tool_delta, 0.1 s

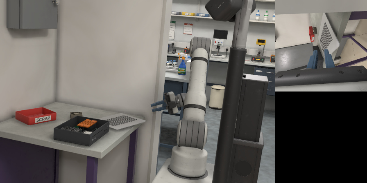R 121 459 1773, -95 31 -9, 31 95 3, 18. Camera 544, 2 21 98, 100 -8 0

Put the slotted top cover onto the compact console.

R500518507508500500500
